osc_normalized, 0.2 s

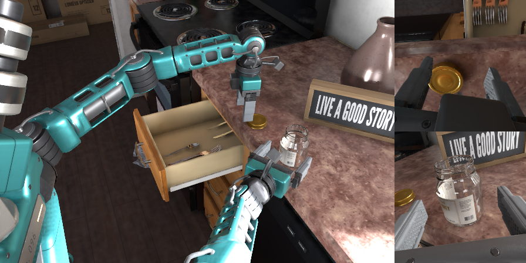R 612 222 969, 69 71 -12, 72 -70 0, 94. L 562 441 959, -3 0 -100, 1 100 0, 72. Camera 335 -357 1551, 8 77 -63, 99 -13 -3

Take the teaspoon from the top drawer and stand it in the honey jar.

[-0.175, -0.192, 0.045, 0.000, 0.000, 0.000, -1.00, -0.247, 0.141, -0.032, 0.007, 0.059, 0.073, -0.52]
